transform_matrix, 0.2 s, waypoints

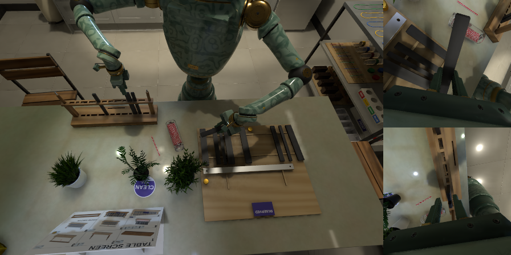R 422 -262 259, 2 2 -100, -90 -44 -3, 28. L 411 233 152, 4 -47 -88, -68 -66 32, 23. Base. Camera 899 243 1013, -46 -14 -88, -34 94 2
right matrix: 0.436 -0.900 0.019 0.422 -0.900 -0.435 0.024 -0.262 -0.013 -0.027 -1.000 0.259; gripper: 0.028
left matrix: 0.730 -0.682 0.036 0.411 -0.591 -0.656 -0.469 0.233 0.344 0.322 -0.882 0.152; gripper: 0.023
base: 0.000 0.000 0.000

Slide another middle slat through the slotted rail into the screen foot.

right matrix: 0.620 -0.784 0.011 0.429 -0.776 -0.612 0.152 -0.222 -0.112 -0.103 -0.988 0.284; gripper: 0.036
left matrix: 0.491 -0.870 0.048 0.427 -0.693 -0.423 -0.584 0.172 0.528 0.254 -0.811 0.171; gripper: 0.000
